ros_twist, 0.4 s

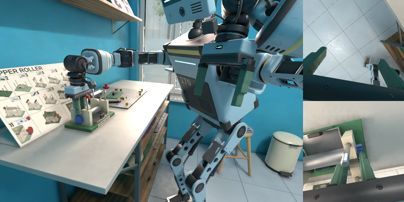R 654 -72 84, 1 0 -100, 62 78 0, 24. L 350 394 267, 19 8 -98, 1 -100 -8, 110. Base. Camera 643 670 370, -39 -86 -32, -91 40 4

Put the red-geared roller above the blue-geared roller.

right_twist: {linear: {x: 0.000, y: 0.000, z: 0.017}, angular: {x: 0.00, y: 0.00, z: 0.00}}
right_gripper: {position: 0.029}
left_twist: {linear: {x: 0.000, y: 0.000, z: 0.000}, angular: {x: 0.00, y: 0.00, z: 0.00}}
left_gripper: {position: 0.110}
cmd_vel: {linear: {x: 0.000, y: 0.000}, angular: {z: 0.000}}
